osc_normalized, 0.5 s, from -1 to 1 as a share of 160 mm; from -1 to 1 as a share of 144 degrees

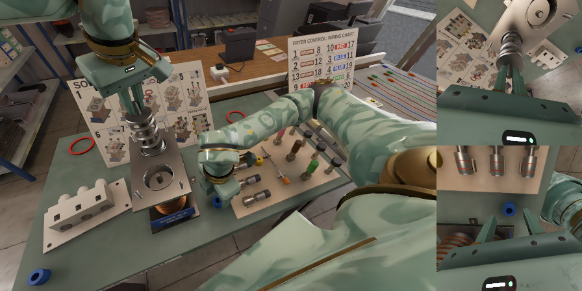R 320 -152 59, 0 0 -100, -100 -6 0, 57. L 504 -53 293, 24 8 -97, -31 95 0, 13. Base. Camera 150 -42 517, 54 -35 -76, -54 -84 0

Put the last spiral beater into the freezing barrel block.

[0.000, 0.000, 0.000, 0.000, 0.000, 0.000, -0.04, 0.009, -0.009, -0.373, 0.000, 0.000, 0.000, 1.00, 0.000, 0.000, 0.000]
